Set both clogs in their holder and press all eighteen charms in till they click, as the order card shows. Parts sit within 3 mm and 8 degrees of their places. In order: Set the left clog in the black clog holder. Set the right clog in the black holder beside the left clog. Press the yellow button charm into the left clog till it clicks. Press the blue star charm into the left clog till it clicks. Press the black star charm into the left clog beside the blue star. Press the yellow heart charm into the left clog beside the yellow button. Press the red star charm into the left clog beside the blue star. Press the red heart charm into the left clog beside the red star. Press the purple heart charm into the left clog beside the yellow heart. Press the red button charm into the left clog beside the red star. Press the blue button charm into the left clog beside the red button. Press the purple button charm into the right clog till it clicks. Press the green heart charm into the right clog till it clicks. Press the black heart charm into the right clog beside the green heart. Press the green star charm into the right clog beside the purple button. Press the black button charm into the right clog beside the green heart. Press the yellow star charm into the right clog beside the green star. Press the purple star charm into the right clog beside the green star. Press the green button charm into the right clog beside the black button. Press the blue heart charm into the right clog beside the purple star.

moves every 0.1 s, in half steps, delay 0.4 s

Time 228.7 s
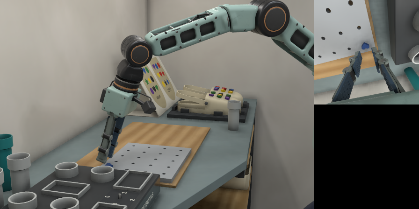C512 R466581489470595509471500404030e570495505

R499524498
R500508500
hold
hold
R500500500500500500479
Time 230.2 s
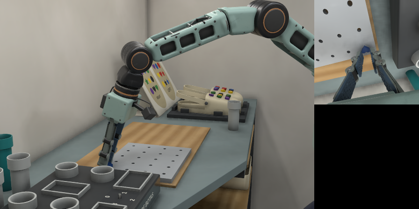C512 R466584489470595509471500404021e570495505

R551462588
R553468587500500500500
R553476587
R554478591503500501500
R554480591
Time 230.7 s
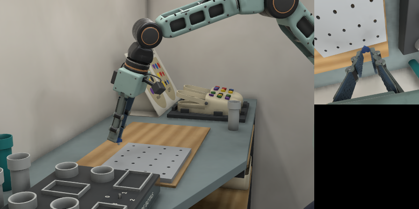C512 R473569501468594509471499404021e579482512

R554482591503500501500
R552484592
R555484593501500502500
R554486591501500502500
R555488593503500501500
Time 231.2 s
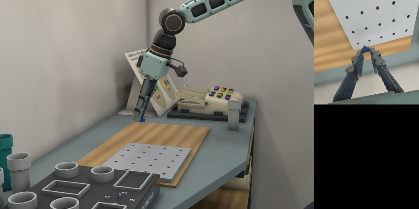C512 R487562526466594509471499404021e594468524

R552488590503500501500
R552490592501500504500
R553490593501500504500
R554492591503500503500
R552494592
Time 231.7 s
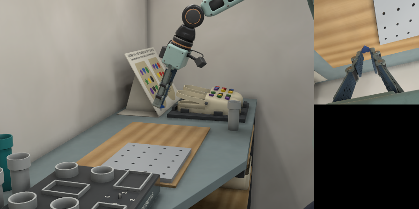C512 R502558552464593510472499404021e608460533

R555494593501500502500
R553494593501500502500
R553494593501502504500
R552498592501502504500
R555498593503500503500
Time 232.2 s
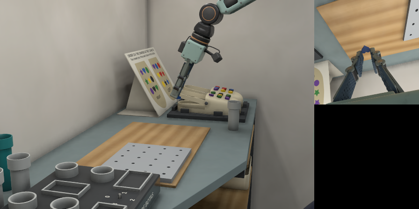C512 R517555577461591512472500404021e619457538

R555498593
R553500593501500502500
R551502594501500502500
R551502592
R552504592503500501500
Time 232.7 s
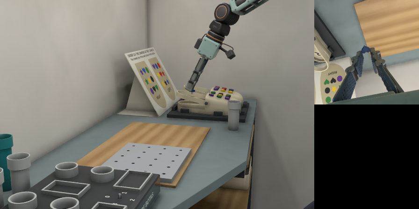C512 R532554603458590513472500404021e623456542

R552508592
R550512590501502502500e478516544
R543516582501502502500e477520547
R532522565
R523526547
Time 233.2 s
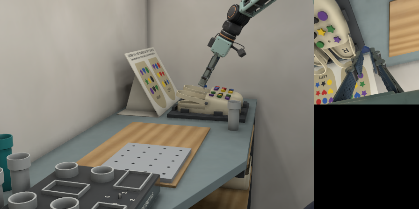C512 R546554629456589513472501404021e621458551

R509526524
R501524508
R498514501
hold
hold
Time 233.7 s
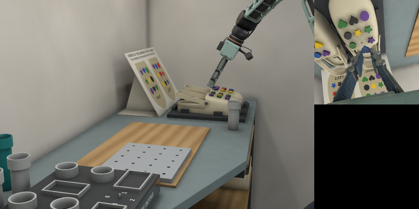C512 R557560649455588514472500404021e616463563

R497504499
R497508499
R497512499
R498512501
R500508500
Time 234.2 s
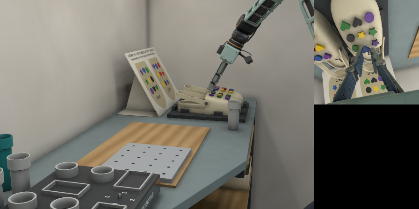C512 R557563650456588514471501404021e615464565

hold
R500502500500498500500
hold
hold
R500500500
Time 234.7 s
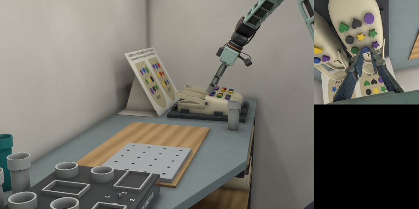C512 R556565650455588514471501404021e614465566

hold
R500498500
R500498500500500500510
R500500500500500500506
R500500500
hold
R500498500500500500503
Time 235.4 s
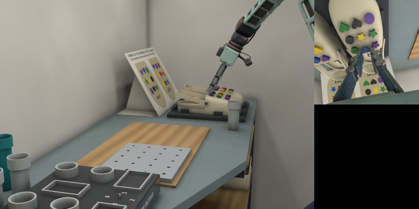C512 R556565650455588514472501404021e614465566

R504492499
R506486500
hold
hold
hold
R500500500500500500470
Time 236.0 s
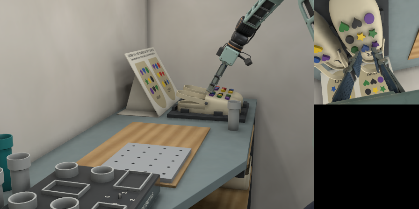C512 R557564650455588514472501404030e615465565

hold
hold
hold
hold
hold
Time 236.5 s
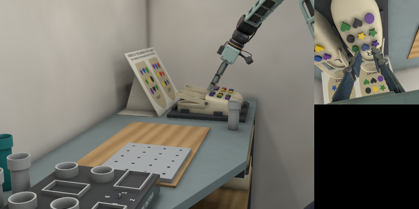C512 R557563650455588514472501404029e615464565

R498504501
R496514501
R496526501
R497536499
R499532498
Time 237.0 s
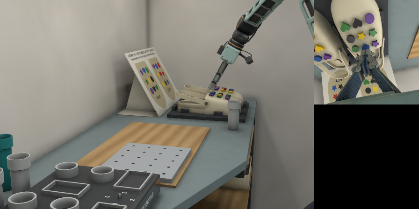C512 R557563650455588514472501404000e615464565

hold
hold
R500514500
R502498499
R504484499
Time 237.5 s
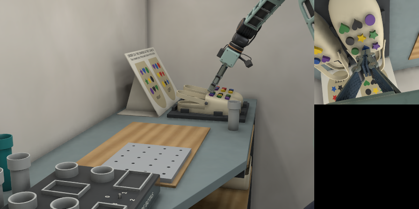C512 R557566650454588515472502404000e614465566

R506468498500500500540
R511452496500500500540
R519444495500502500540
R529440492500500500540
R535444490500500500540
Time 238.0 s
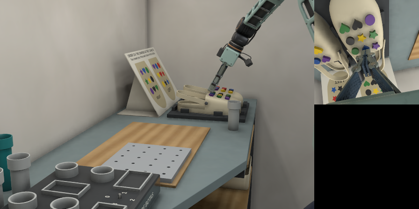C512 R557565650455588514472501404000e615465566

R537456491500500500538
R533468490
R523480494
R511488496
R506496498
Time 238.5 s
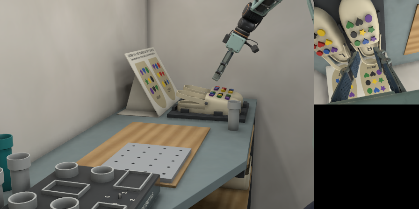C512 R563550648455588514472501404046e621461559

hold
R500500500
hold
hold
hold
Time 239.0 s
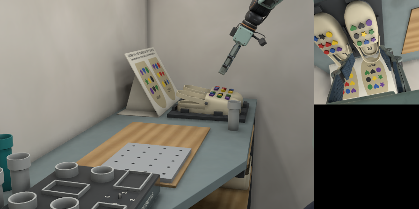C512 R569545646455588514472501404070e625459556

hold
hold
hold
hold
hold
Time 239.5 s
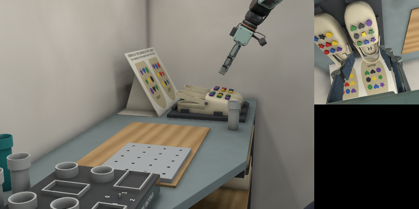C512 R569545646455588514472501404070e625459556

hold
hold
hold
hold
hold
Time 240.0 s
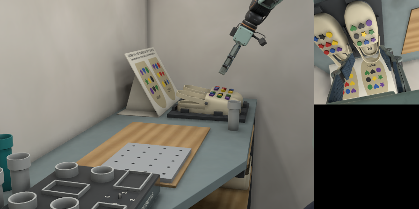C512 R569545646455588514472501404070e625459556

done
